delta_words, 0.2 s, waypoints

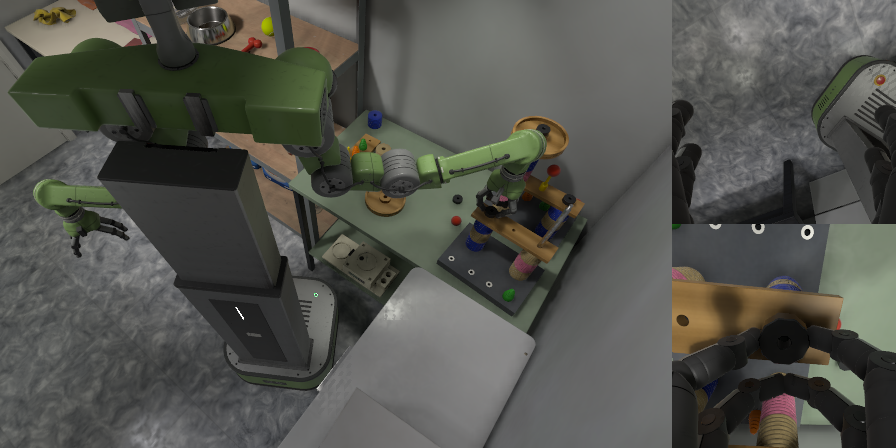R 430 980 679, 0 100 0, -82 0 58, 27, tips 18 -21 145, 18 22 146, -18 5 140, -18 -5 140. L -790 1099 657, 0 100 0, 91 0 40, 126, tips 18 74 147, 18 -74 147, -18 -74 147, -18 74 147. Base. Camera 1942, -3 84 54, 100 3 0

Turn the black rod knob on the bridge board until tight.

R right 6 near 5 cw 29 close 15t500537480i500449467m500470479r500531478 L away 1 B500500500
